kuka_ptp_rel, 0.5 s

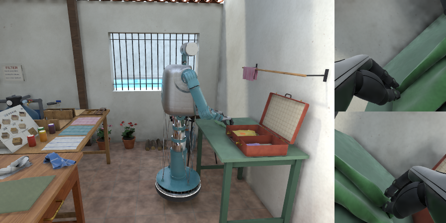R joints 25 13 -67 78 -42 -53 88, 491 -36 29, 45 3 -89, 89 6 45, 0, tips 11 38 124, 22 51 124, 3 53 127. L joints 14 25 -53 89 -43 -50 86, 478 153 29, 45 3 -89, -89 -6 -45, 0, tips 16 -38 125, 23 -53 126, 4 -50 125. Torso joints 400. Base. Camera -273 -1755 682, 9 96 -27, 100 -9 0

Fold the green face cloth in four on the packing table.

R: PTP_REL {A1 -0.96, A2 0.27, A3 -0.16, A4 0.92, A5 -0.82, A6 -0.58, A7 0.23}
R: GRIP(0.3)
R: SET_middle({middle_x -0.1, middle_y -0.6, middle_z -1.0})
L: PTP_REL {A1 -1.18, A2 0.28, A3 -0.05, A4 0.96, A5 -0.97, A6 -0.45, A7 0.43}
